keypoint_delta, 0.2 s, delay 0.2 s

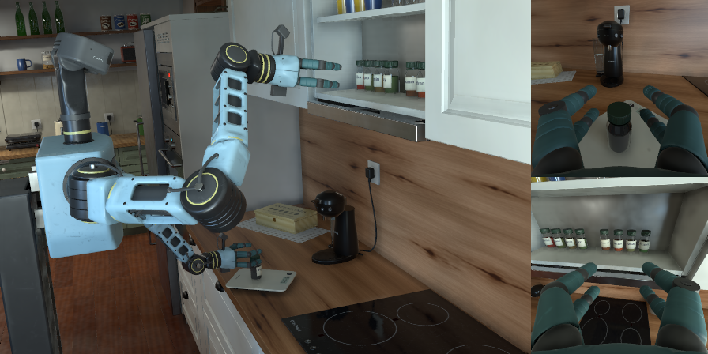R 123 82 1302, 89 17 43, 44 0 -90, 59, tips 19 -38 131, 19 38 131, -19 37 131, -19 -37 131. L -87 723 1963, 88 7 48, 48 0 -88, 61, tips 19 39 131, 19 -38 131, -19 -38 131, -19 38 131. Camera 1687, -1 22 97, 100 6 0

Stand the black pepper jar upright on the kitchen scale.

R500500500498500504502500496t500499500i500501500m500499500r500501500 L466472481514501475486501526t500514500i500486500m500485500r500514500
